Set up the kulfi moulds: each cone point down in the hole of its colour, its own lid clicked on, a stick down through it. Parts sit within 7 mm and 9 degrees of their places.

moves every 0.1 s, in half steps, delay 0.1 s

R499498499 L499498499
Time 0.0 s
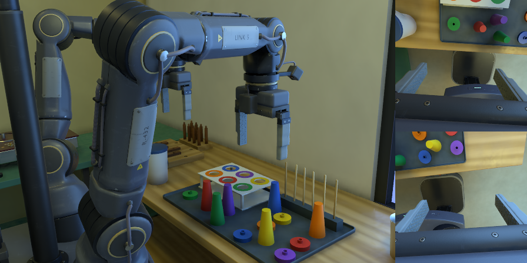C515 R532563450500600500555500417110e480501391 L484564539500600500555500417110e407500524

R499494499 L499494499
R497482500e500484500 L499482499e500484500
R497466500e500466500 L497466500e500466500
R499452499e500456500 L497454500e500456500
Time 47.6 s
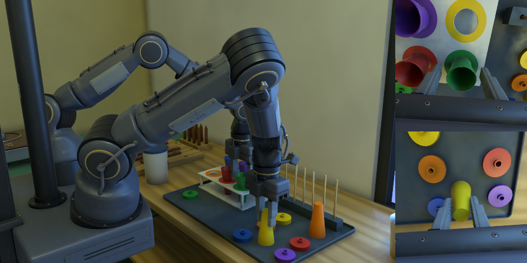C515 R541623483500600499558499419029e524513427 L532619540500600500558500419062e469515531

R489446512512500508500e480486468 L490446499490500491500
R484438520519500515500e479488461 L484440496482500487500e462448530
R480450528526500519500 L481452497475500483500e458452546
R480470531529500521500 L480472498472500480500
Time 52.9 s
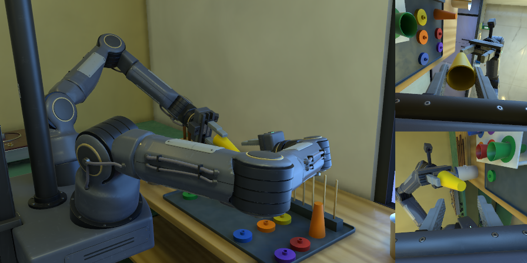C515 R533587511445530578517596476053e524559399 L519586535555532423519405474041e426520598

R540522483469500477500 L529510513531498523500
R539520481469500477500 L529510513531498523500
R540518480469500477500 L527510514531500520500
R543518480469500477500 L529510516532500521500
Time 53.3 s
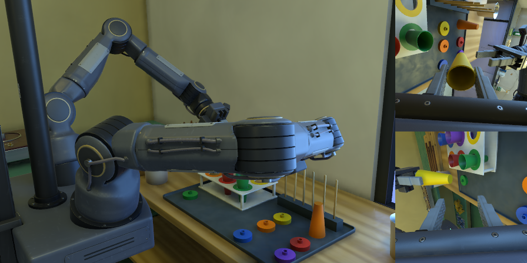C515 R542592506452556568532583455053e526545403 L526589538547558433534418453041e435508584

R542518481471500479500 L527510514531500523500
R543518480469500477500e507462534 L527510514531500523500
R542518478469500477500e507468534 L526508516531500520500
R542516478469500477500 L528508517531500520500
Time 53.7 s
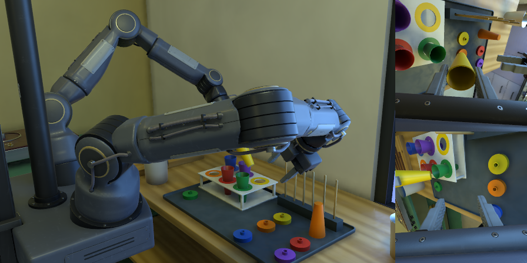C515 R552597502463576553545565438053e527534410 L532591541536578449546438436041e445502569

R542516478468500476500 L528508517532500521500
R544516478468500476500 L526508516532500521500
R544514478469500477500 L525506517531498523500
R543514477469500477500 L525506517529498521500
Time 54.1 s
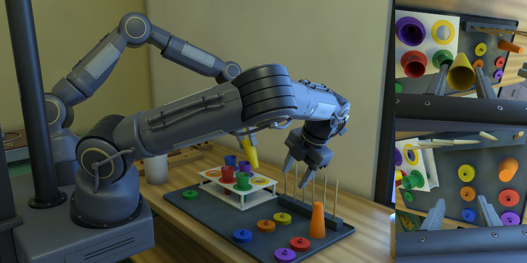C515 R562601497477592532554540426053e528527418 L539593545522593470554463424041e455503555

R543514477469502477500 L525506517531500520500
R542516478469500477500 L525516517531500520500
R542522478471500479500e512502541 L525530517529500521500
R533526482475500483500 L518540513523500516500
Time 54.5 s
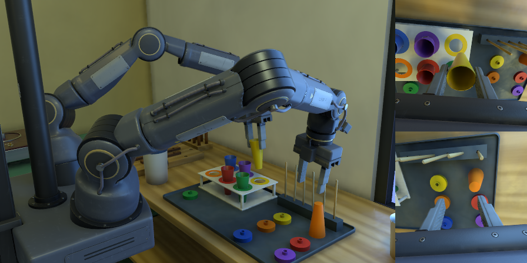C515 R572604492493599510558512420053e529522427 L545596549506599492558490419041e466512543

R519530488485500489500 L507538507512500508500
R507522495493500493500 L500526503
L497512503
L497502500
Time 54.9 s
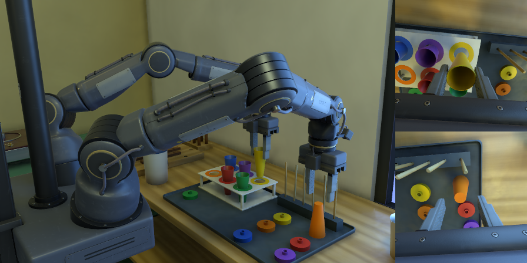C515 R577610489500600500558500419053e531524432 L547603550500600500559500419041e472523539

R497498500
hold
R497506500 L497504500
R497518500 L496516499
R497532500 L496532499
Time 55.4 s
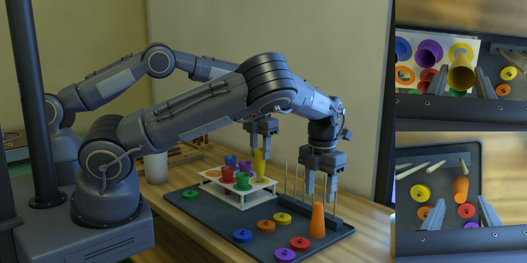C515 R577611489500600500558500419053e531524432 L547604550500600500558500419041e472523539

R497546500 L496550499
R496550502 L497554500
R496542502 L496546502
R497524500 L496532502
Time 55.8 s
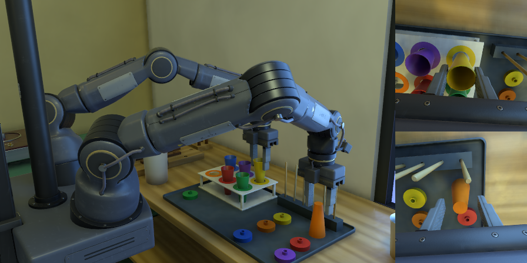C515 R576622490500600500558500419053e533530433 L547615550500600500558500419041e474528539

L496522499
L496514499
L497504500
hold
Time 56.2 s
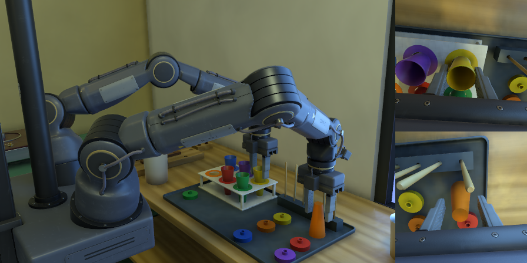C515 R576624489500600500558500419053e533530433 L547619550500600500558500419041e475530539

R499498501500500500473 L497498500500500500521
hold
hold
L497500500
